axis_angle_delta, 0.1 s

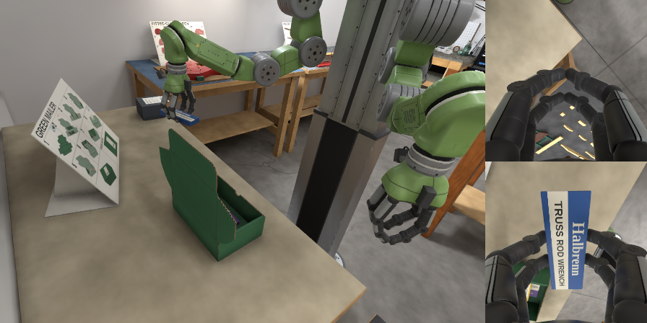R 431 -352 197, 0 -1 -100, -95 -32 1, 42, tips 18 -28 146, 18 30 146, -18 29 146, -18 -29 146. L 388 375 243, 0 0 -100, -65 76 0, 0, tips 19 5 146, 18 -8 146, -18 -9 146, -18 4 146. Base. Camera 856 446 611, -57 -60 -56, -76 64 9

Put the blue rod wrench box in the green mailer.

right position: 0.4 5.6 -1.0; rotation: 0.18 0.02 -0.98 2.8; gripper: 2.7; thumb: 0.0 3.2 -1.4; index: 0.0 -4.7 -2.4; middle: 0.0 -4.6 -2.4; ring: 0.0 4.5 -2.3
left thumb: 0.0 -0.3 -0.1; index: 0.0 0.4 -0.2; middle: 0.0 0.4 -0.2; ring: 0.0 -0.3 -0.2
base: 0.0 0.0 0.0
